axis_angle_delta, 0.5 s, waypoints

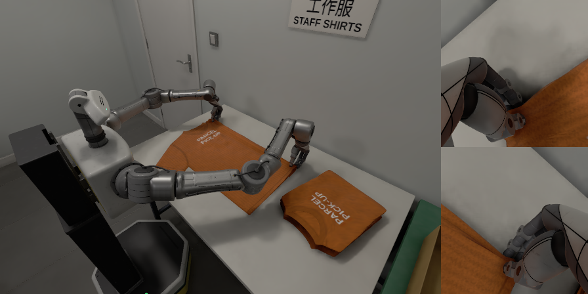R 759 -449 27, -42 0 -91, 91 0 -42, 4, tips 17 41 133, 26 61 136, 6 61 135, -11 64 132. L 767 150 27, -42 0 -91, -91 0 42, 2, tips 17 -43 133, 26 -61 136, 6 -61 135, -11 -64 132. Base. Camera -52 -774 792, 53 57 -63, 72 -70 -2

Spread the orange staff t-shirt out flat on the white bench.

right position: 0.2 0.0 0.1; rotation: -0.14 -0.99 0.01 2.1; gripper: 3.2; thumb: -0.3 -1.5 0.1; index: -0.1 1.5 -0.1; middle: 0.1 1.5 0.0; ring: 0.0 1.2 0.0
left position: 0.2 0.0 0.0; rotation: -0.04 -1.00 0.01 2.0; gripper: 3.3; thumb: -0.3 1.6 0.1; index: -0.1 -1.4 -0.1; middle: 0.1 -1.5 0.1; ring: 0.0 -1.1 -0.1
